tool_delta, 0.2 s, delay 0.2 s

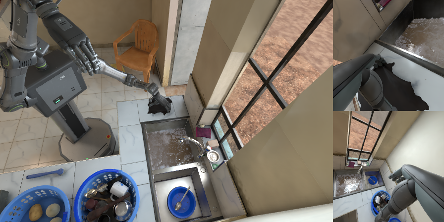R -273 444 532, 0 100 0, 84 0 -55, 114, tips 18 -13 147, 25 124 148, 5 125 149, -15 125 145, -33 123 122. L 39 1281 930, -19 98 2, -96 -19 18, 114, tips 18 33 136, 25 -143 135, 5 -144 137, -15 -144 132, -34 -139 110. Camera 2103, 7 81 58, 100 -8 0

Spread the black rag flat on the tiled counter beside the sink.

R501502500500500500500 L505493505496501495500t500500500i501500500m501495499r500500500l500499498
